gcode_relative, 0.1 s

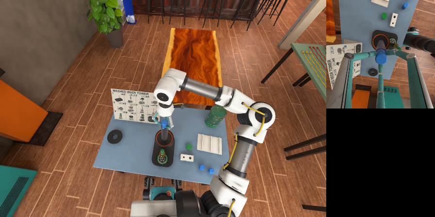R 440 -20 425, 0 0 -100, -89 45 0, 29, tips 0 -19 199, 19 12 199, -19 11 199. Base. Camera 110 -7 1114, 53 -1 -85, -2 -100 0

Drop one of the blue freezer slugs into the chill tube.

G91 G1 X-0.3 Y-0.1 Z-2.3 A0.0 B0.0 C0.0 S14.6
